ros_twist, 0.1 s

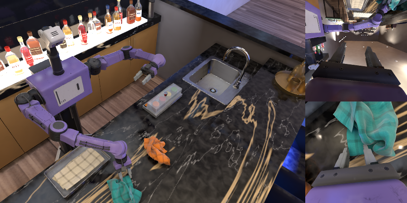R 732 -92 23, 42 -17 -89, -38 -93 0, 44. L 446 315 346, 6 -98 -21, 99 3 15, 60. Base. Camera 1121 -455 1261, -40 55 -73, 75 65 8

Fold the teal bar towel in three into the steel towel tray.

right_twist: {linear: {x: 0.005, y: -0.001, z: -0.016}, angular: {x: 0.00, y: 0.00, z: 0.00}}
right_gripper: {position: 0.044}
left_twist: {linear: {x: 0.000, y: 0.000, z: 0.000}, angular: {x: 0.00, y: 0.00, z: 0.00}}
left_gripper: {position: 0.060}
cmd_vel: {linear: {x: 0.000, y: 0.000}, angular: {z: 0.00}}
